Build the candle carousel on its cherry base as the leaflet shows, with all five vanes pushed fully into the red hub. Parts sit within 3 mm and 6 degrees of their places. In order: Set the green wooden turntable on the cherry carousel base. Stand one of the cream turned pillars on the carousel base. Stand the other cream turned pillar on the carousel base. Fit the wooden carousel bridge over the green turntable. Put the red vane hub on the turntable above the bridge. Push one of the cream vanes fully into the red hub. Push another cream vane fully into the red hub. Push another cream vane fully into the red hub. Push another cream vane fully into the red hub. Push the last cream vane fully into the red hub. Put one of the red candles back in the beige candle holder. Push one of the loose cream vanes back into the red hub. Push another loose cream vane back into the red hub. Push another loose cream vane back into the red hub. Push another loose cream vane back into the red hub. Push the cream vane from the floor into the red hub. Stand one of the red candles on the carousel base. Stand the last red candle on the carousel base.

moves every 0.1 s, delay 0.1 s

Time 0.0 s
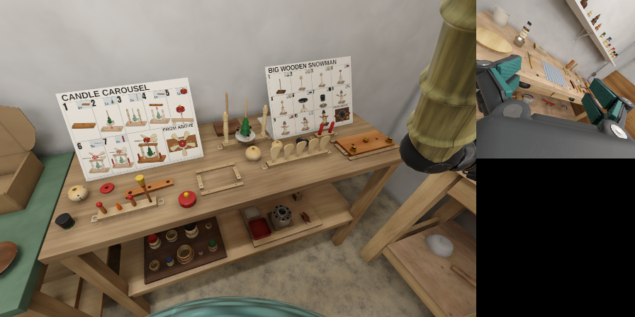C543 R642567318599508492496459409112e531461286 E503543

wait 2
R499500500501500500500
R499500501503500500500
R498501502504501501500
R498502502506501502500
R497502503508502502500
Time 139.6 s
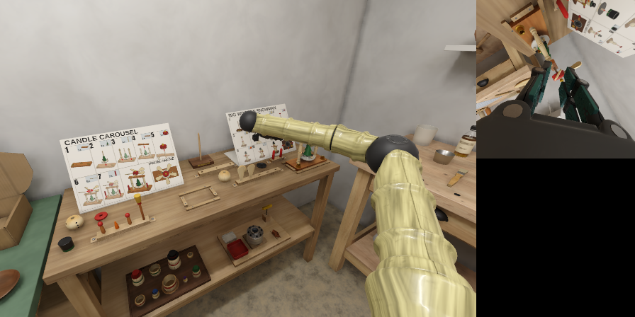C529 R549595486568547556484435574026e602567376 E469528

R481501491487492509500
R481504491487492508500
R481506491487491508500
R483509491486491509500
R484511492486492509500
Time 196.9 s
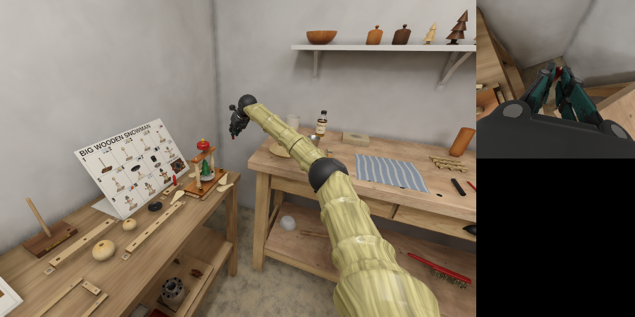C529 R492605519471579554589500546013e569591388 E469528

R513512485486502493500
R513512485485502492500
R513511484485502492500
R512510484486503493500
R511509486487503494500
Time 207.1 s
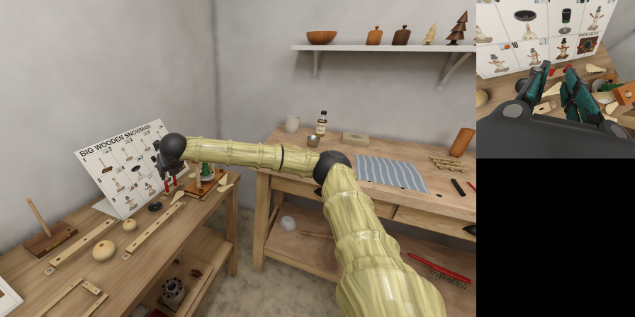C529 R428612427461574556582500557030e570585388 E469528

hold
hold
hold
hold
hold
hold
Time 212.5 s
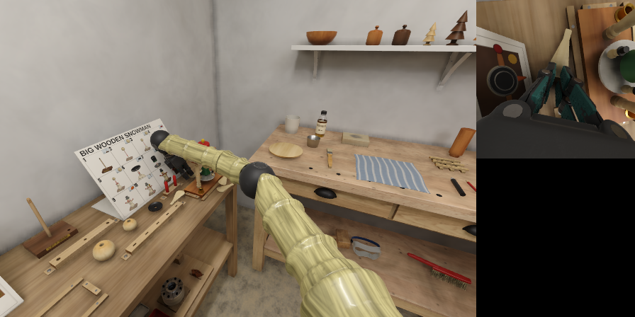C529 R434643472531591527565500424012e514594387 E469528

R501507500
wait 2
R501509500
R501511500
R500501500500500500500
hold
R500501500500500499500
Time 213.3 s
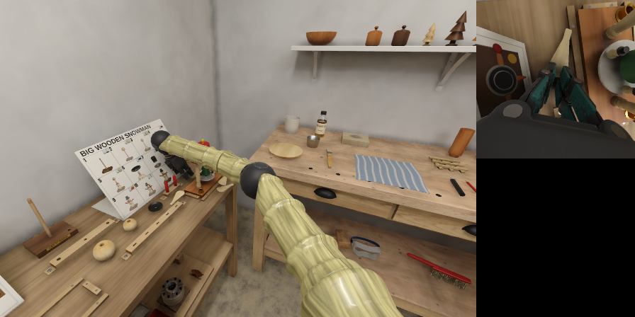C529 R434643472530591527565501424012e515594387 E469528

hold
hold
hold
R500501499500499500500
R500501497500495499500
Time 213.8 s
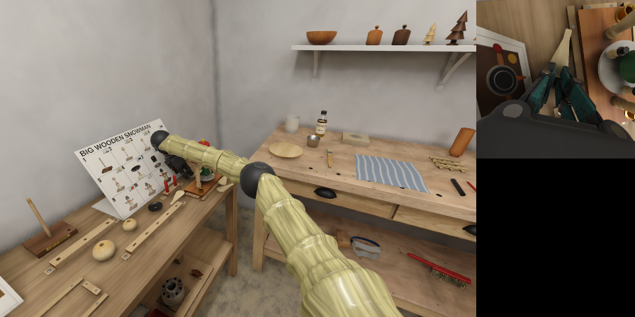C529 R434643472531591527566500424012e515594387 E469528

R499501496500492499500
R498502495500490500500
R498502495500490500500
R498503495499490500500
R498503496499491500500
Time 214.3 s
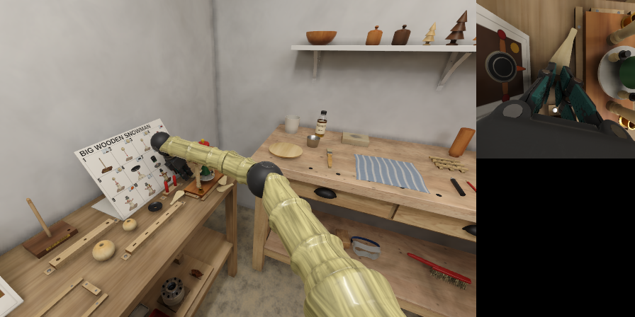C529 R433643470527591532577500436012e520594388 E469528

R499503497
R499503498500498500500
hold
hold
R500496500
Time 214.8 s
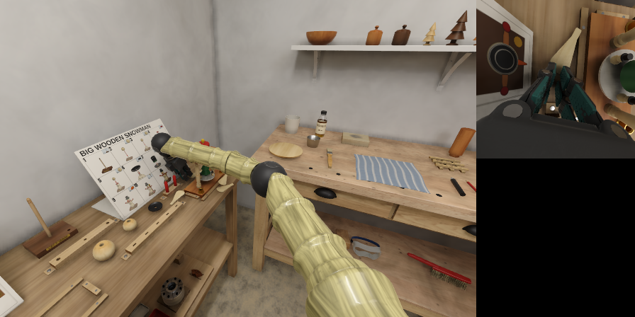C529 R433643469524591534581501441012e524594388 E469528

R501492501499501500500
R505492506499502500500
R510495510500504500500
R513498513500505499500
R514500515500505499500
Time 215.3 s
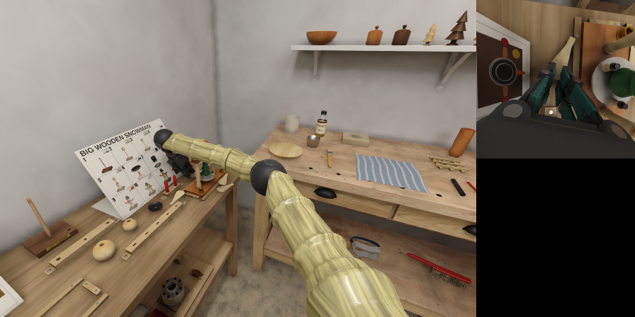C529 R437640473526591532578500438012e523593388 E469528

R512500513500504500500
R510499511500504500500
R507499508
R504499505500501500500
hold
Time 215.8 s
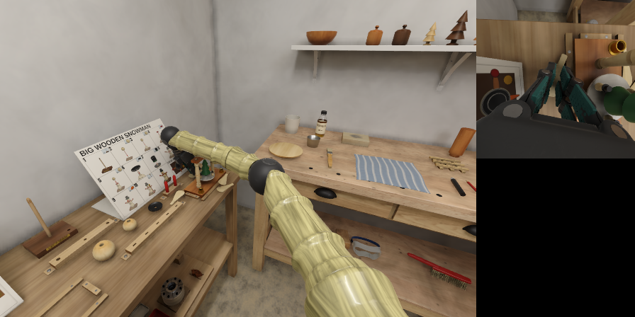C529 R442641479528591530574499433012e522592388 E469528

R501499500
hold
hold
hold
R500502500501501500500
R500504500
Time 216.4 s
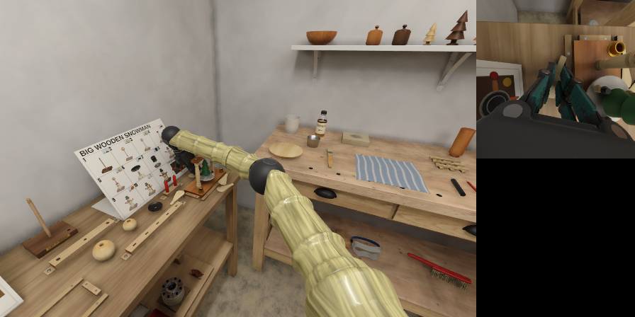C529 R443640479528591530574499432012e522591388 E469528

R500505500
R500503500
R500500500
hold
hold
hold
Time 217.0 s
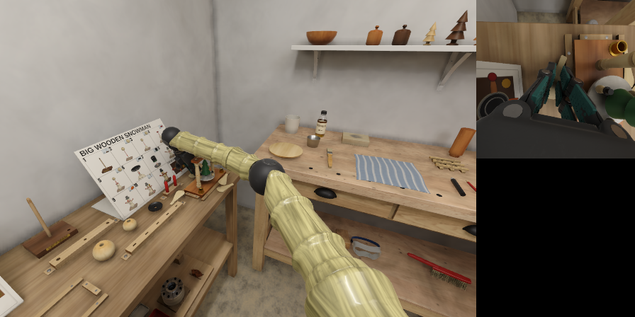C529 R443641479529591530573500432012e522592388 E469528

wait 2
R498500499500498500500
R497500499500494500500
R496501498500491500500
R496501498500490500500
R495502498500490500500
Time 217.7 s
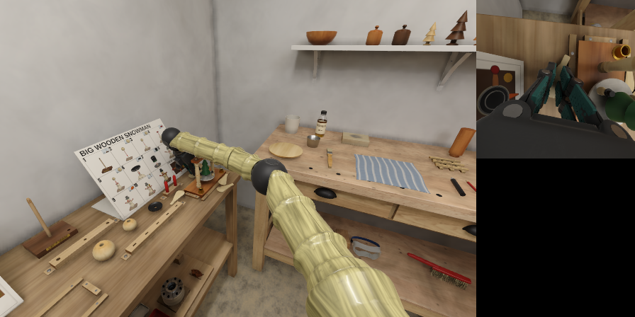C529 R441642479525591533579500439012e524592388 E469528

R495502499500490500500
R496502499500492500500
hold
R499501499
hold
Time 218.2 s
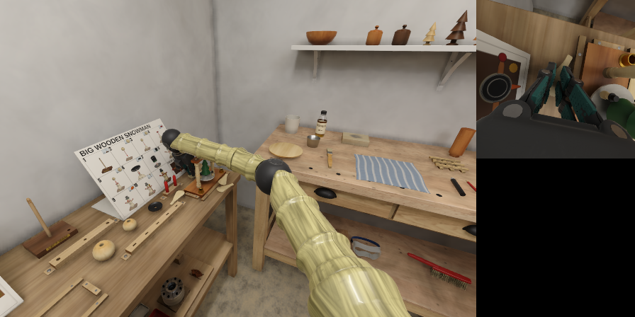C529 R440642479521591536587500450012e527592389 E469528

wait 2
R498501500
R496501502
R494502503
R494502503
R495502502
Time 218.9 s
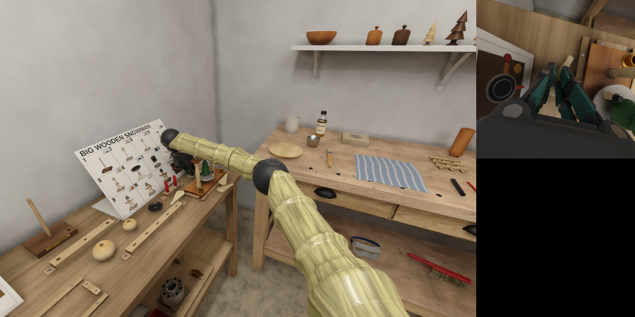C529 R438642479521591536587500450012e525592389 E469528

R497502502500500500500
hold
hold
R499497500
R499493500500501500536
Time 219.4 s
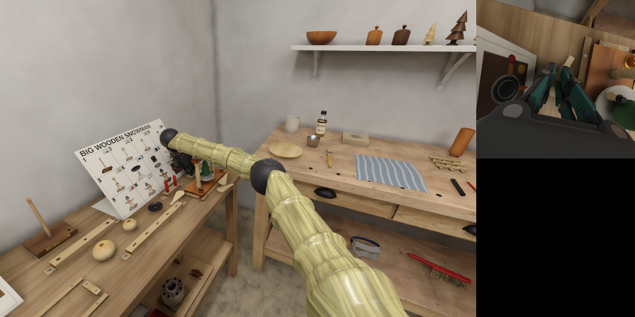C529 R437642480521591536587500450012e523592388 E469528

R500492499501505500500
R500494497501509500500
R500497497500511500500
R501500497500512500500
R501500497501511500500
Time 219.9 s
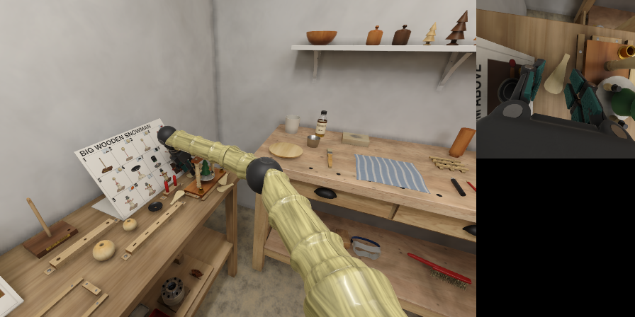C529 R437640479526591533579500439048e520590388 E469528

R501500497501510500500
R500499498500507500500
R500500499500504500500
hold
hold
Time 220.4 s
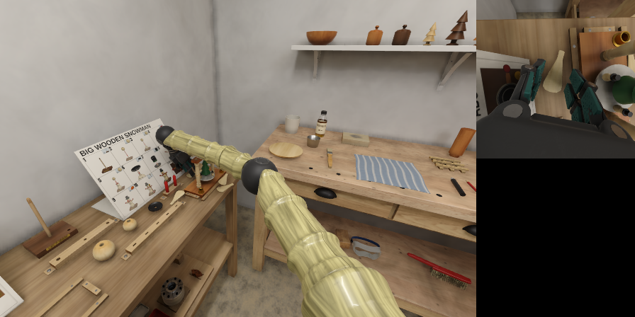C529 R438640478530591529570500428048e516590387 E469528

hold
R499500499
R500503499
R500505500
R500505500
R499505500
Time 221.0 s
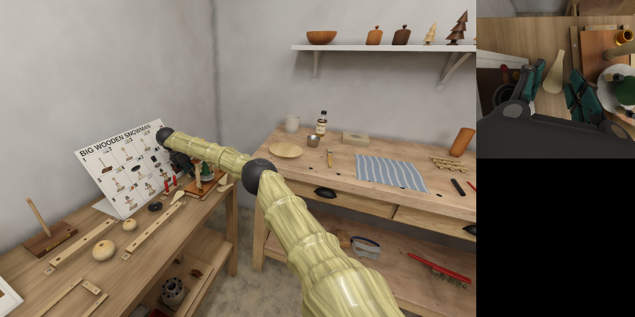C529 R438642478530591529570500428048e516591387 E469528

R500505500
R500504499
R500500500
hold
hold
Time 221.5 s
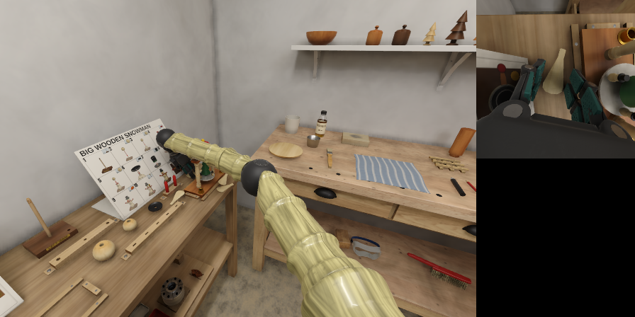C529 R438643478530591529570500428048e516592387 E469528

R500500499
hold
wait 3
R500499499500501500460
R500499499500501500460
R499500500500500500460
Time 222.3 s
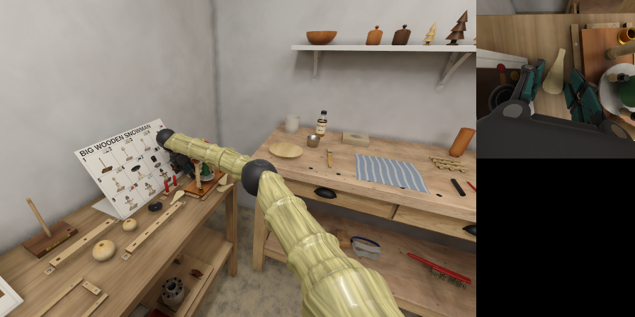C529 R438643478530591529569500428045e516592387 E469528

R499500500500500500490
R500500500500500500490
R500498500500500500490
R500495500
R500490500
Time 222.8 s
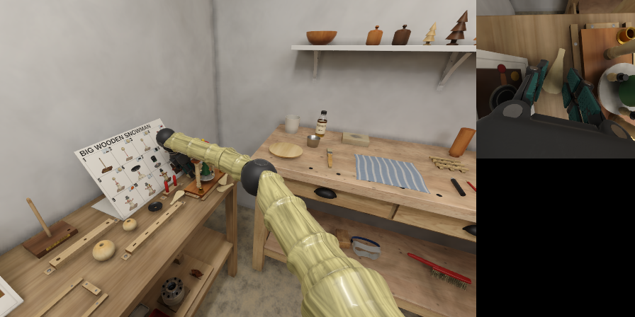C529 R438642478530591529569500428038e516591387 E469528

R500486499
R500484499
R500485499
R499490500
R499494500
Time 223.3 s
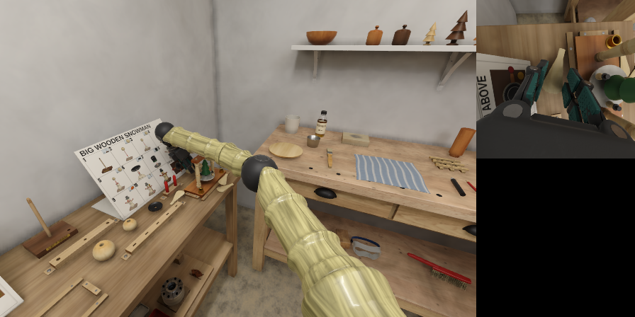C529 R438635478530591529569500428038e516588387 E469528

R500496500
hold
hold
R499500499
hold
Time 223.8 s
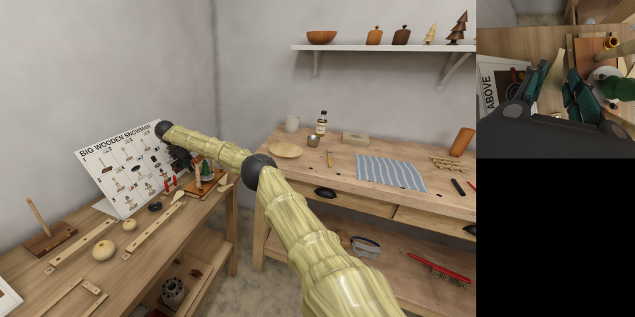C529 R438634478530591529569500428038e516587387 E469528

hold
R500495500500497499500
R500489500500494498500
R500479500501490497500
R500472500501487496500
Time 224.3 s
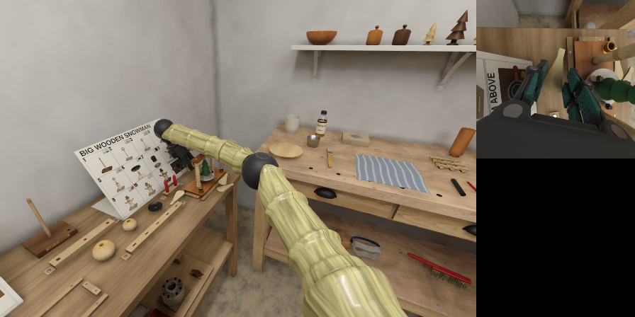C529 R437631478530590531574499433038e516586387 E469528

R500468500500484496500
R500466500500483495500
R500466500501483495500
R499465500501483495500
R500466500501483495500
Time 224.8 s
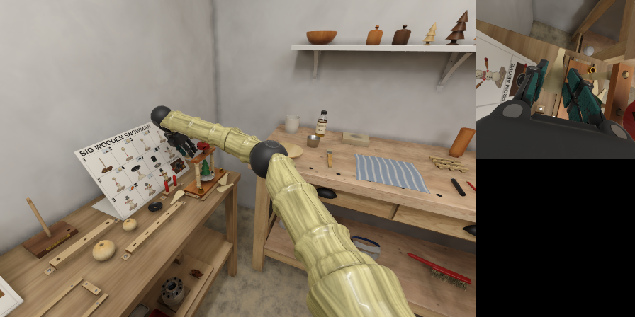C529 R438613478526587542591493459038e523577388 E469528

R500465500501483495500e510485501
R500466500501483495500e509487501
R499466500501483495500
R499466500501483495500
R500465500501483495500
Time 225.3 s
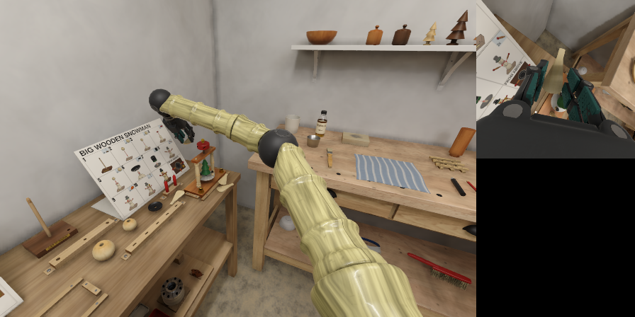C529 R437594478519584551598484490038e528568388 E469528

R501467499501483495500
R502469499501483495500
R506473497501483495500
R510477496501483496500
R515482494500483496500
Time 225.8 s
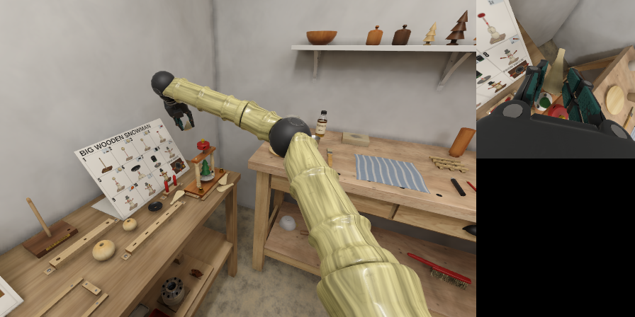C529 R439577478509581558594474522038e536559388 E469528

R519486492500483495500
R522492490500483495500e537503500
R526496489501483495500
R529499489501483495500
R531500488500483495500
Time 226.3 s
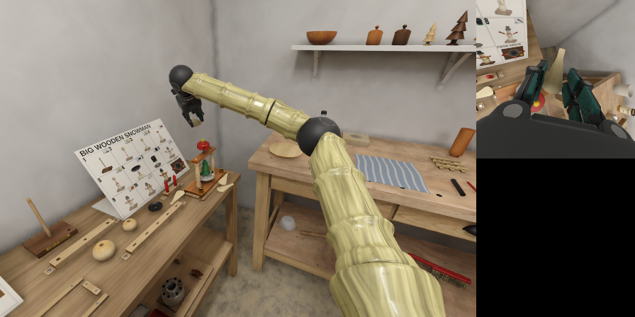C529 R451572473497579561579465550038e556558387 E469528

R530500487500483495500
R530499487500483495500
R530500487500483495500
R530500487500483495500
R530502487500483495500e538509489
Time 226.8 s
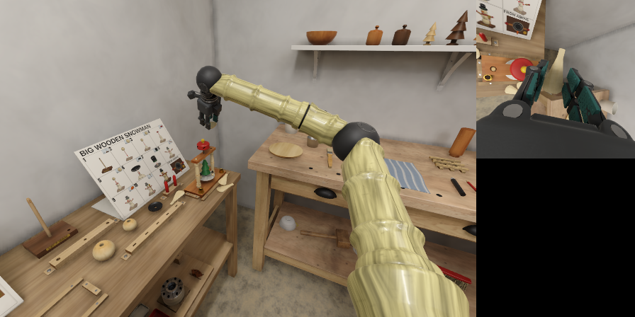C529 R468572466485579559555457572038e580561383 E469528

R528504488500483495500e535511489
R525509490500483495500e532512489
R521514491500483495500
R516521493500483495500
R513525494500483495500
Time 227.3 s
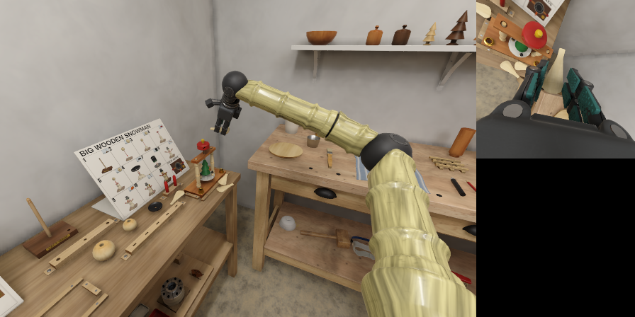C529 R482577460474580553524452584038e599566377 E469528

R511529494501482495500
R508529495501484495500
R501520497500489497500
R492510498500494499500
R493504499500498499500
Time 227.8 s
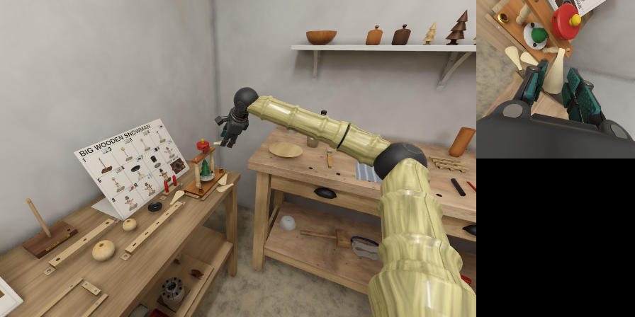C529 R486591458466582546497450587038e607572373 E469528

R497500499
hold
hold
hold
R497500500
R495500500
